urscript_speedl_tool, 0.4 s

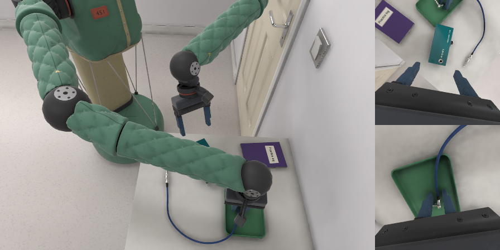R 172 790 283, 0 100 0, -99 0 14, 24. L 35 674 513, 17 93 -33, -89 0 -45, 84. Camera 808, 1 79 61, 100 -1 0

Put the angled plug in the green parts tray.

speedl(in_tool([0.000, 0.001, -0.034, 0.00, 0.00, 0.00]), a=5) # right
rq_move(200) # right
speedl(in_tool([0.000, 0.000, 0.000, 0.00, 0.00, 0.00]), a=5) # left
rq_move(61) # left
